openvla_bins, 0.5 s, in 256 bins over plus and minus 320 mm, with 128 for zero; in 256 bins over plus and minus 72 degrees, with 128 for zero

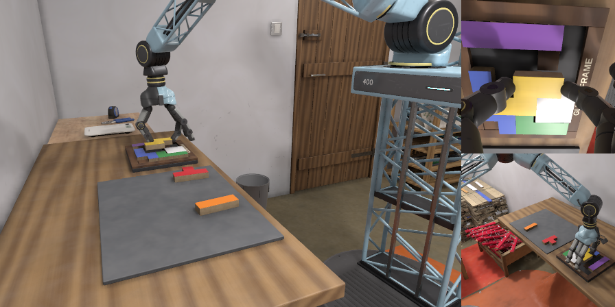R -237 -56 1133, 4 95 32, 93 -15 34, 57, tips 0 -41 175, 30 95 176, 0 39 178, -30 95 176. Camera 357, -2 -95 -31

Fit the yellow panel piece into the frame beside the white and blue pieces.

128 132 127 127 128 127 71 128 128 128 128 128 128 128 128 128 128 128 128
